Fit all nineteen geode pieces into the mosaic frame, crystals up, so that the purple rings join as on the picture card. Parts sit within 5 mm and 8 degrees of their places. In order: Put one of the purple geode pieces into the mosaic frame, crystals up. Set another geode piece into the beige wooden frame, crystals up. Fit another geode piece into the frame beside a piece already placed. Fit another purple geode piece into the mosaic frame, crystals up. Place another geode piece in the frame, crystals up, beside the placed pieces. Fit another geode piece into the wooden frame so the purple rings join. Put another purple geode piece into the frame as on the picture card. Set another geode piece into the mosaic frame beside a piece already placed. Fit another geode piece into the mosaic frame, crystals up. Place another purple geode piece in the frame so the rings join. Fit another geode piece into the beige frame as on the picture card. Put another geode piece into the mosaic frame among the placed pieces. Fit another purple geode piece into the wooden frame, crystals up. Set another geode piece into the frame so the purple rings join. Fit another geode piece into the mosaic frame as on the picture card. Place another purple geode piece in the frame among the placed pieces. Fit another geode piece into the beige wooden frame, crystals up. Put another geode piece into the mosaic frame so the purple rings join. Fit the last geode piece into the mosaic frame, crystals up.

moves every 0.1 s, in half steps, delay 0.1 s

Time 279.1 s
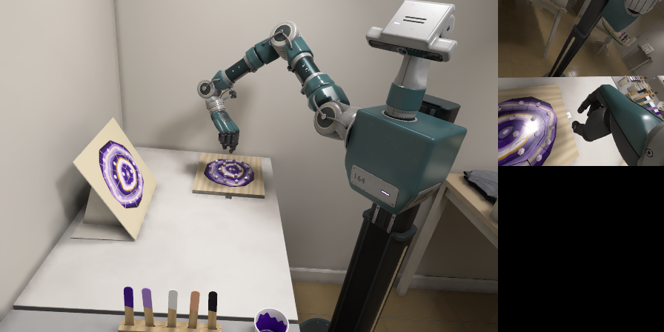C528 R495634538500600500571501430009t516530624i515564625m506543574r490540566l479539560e536536540

hold
hold
hold
hold
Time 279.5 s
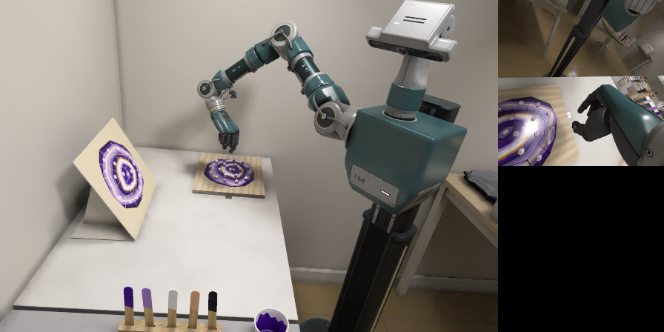C528 R495634538500600500571501430009t516530624i515564625m506543574r490540566l479539560e536536540

done
